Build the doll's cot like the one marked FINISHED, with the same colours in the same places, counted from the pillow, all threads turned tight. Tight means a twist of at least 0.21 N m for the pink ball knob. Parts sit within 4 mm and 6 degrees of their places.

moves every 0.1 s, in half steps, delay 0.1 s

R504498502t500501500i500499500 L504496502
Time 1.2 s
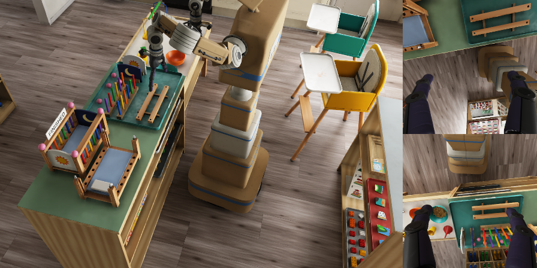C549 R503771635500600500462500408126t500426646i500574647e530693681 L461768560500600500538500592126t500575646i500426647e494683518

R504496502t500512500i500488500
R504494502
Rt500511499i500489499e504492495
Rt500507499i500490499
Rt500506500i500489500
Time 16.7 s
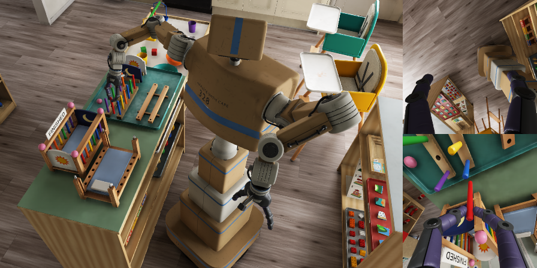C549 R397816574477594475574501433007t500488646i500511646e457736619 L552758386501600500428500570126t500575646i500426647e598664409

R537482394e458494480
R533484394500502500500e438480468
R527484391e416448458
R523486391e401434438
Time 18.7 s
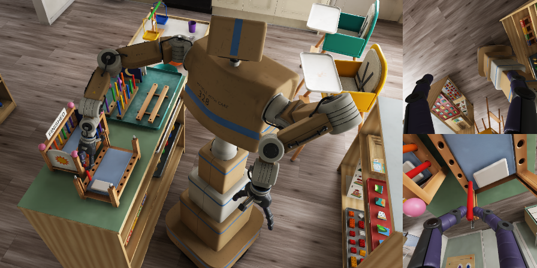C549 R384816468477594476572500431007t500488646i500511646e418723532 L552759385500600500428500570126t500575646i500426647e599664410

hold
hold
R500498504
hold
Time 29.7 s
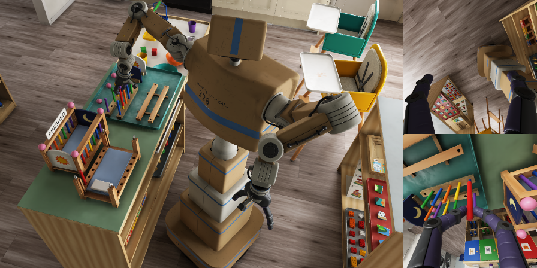C549 R409806577472594519445501416007t500488646i500512647e439715608 L552759386500600500428500570126t500575646i500426647e598664409

R499502464499488502500
R500502467500490500500
R500502467500490500500
R500504467500490500500
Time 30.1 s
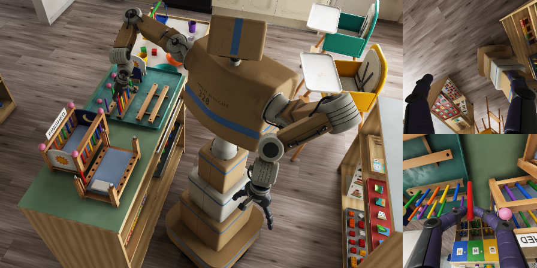C549 R408807568470594516454500411007t500488646i500512647e433719603 L552758386500600500428500570126t500575646i500426647e599664409

R499504464498488499500
R497502459500488500500e472504465 Le496500498
R496500456502486501500e467498458
R493498450501484503500e464490450
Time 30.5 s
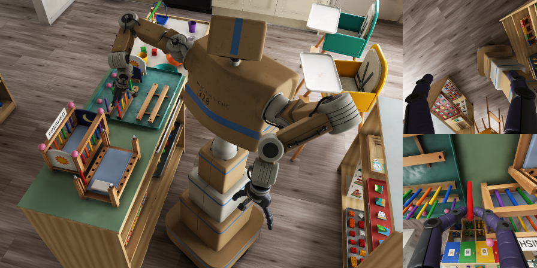C549 R407808561470594513461500408007t500488646i500512647e430722599 L552758386500600500428500570126t500575646i500426647e599664409

R493498450501484503500e470492452
R496504438500480500500
R497508414500474500500
R494508395500468500500e460492403
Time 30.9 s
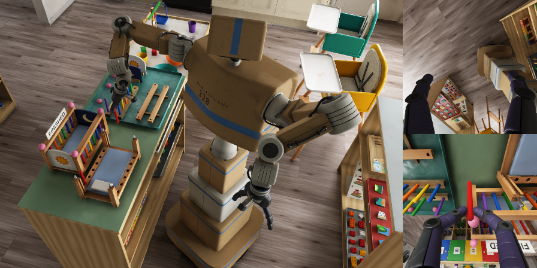C549 R406809549467594510472501404007t500488646i500512647e423721589 L552759386500600500428500570126t500575646i500426647e599664409

R493506388500464500500e464488403
R492502387500464500500e476492407
R493502388498464499500e482498416
R495502389498466499500
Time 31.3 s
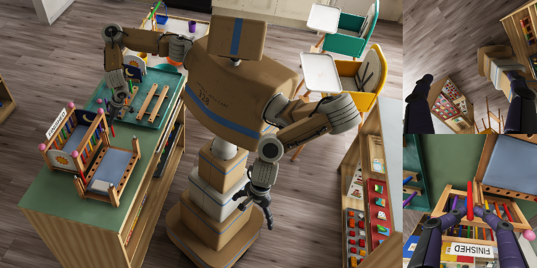C549 R404811527466594503496502400007t500488646i500512647e416720569 L552759386501600500428500570126t500575646i500426647e599664409

R495502389498464499500
R495500389497464501500
R492500390499464502500
R492500387499464502500
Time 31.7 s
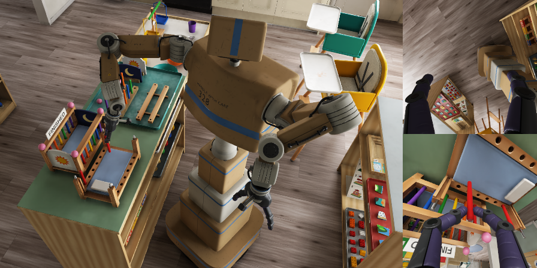C549 R402812504467594494520501402007t500488646i500512647e414720553 L552759386500600500428500570126t500575646i500426647e599665410

R494500391498466499500
R505498392498464499500
R519492394497462501500
R541484404499462502500
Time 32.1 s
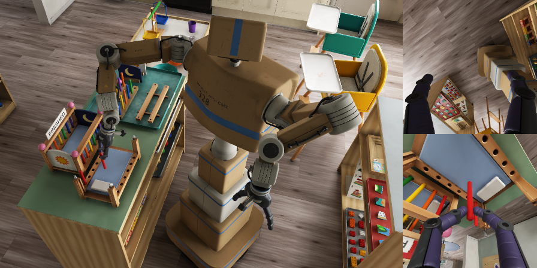C549 R401812480470594486544501410007t500488646i500512647e416721537 L552759386500600500428500570126t500575646i500426647e599665410

R564476417499462502500
R571488434500468500500
R566514449498474499500
R545534470498482499500
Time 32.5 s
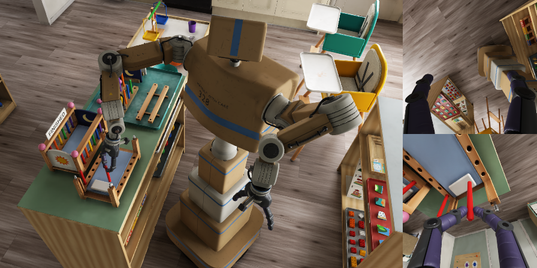C549 R412810462474594479566501425007t500488646i500512647e420721524 L552759385500600500428500570126t500575646i500426647e599665410

R523540489
R507528499
R503514504
hold
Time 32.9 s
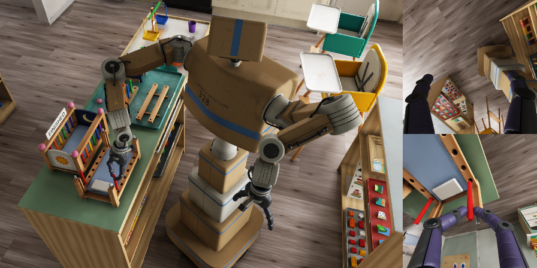C549 R419817457476594476572501430007t500488646i500512647e423726520 L552759385500600500428500570126t500575646i500426647e599665410

hold
hold
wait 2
R498498504
R497498505
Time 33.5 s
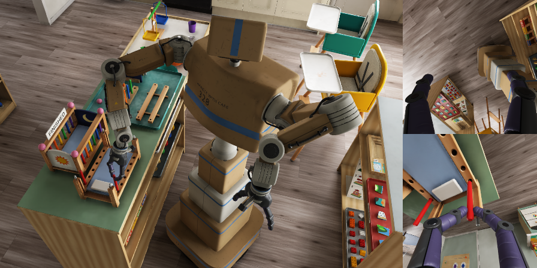C549 R419818457476594476572501430007t500488646i500512647e423726520 L552759385500600500428500570126t500575646i500426647e599665410

hold
hold
R501498503
R501506503496500498500e499498502
R501518503495500496500e499510506
